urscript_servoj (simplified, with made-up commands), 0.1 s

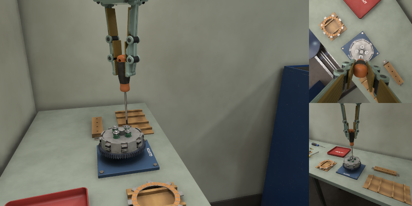R joints 3 32 99 0 49 -87, 794 -35 276, 0 0 -100, 99 -10 0, 31. Torso joints 153. Base. Camera 429 524 395, 42 -85 -32, -90 -44 0
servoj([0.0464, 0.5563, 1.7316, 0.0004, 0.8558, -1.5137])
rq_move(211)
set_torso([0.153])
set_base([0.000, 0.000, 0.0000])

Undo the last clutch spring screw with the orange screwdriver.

servoj([0.0462, 0.5574, 1.7295, 0.0016, 0.8570, -1.1560])
rq_move(224)
set_base([0.000, 0.000, 0.0001])
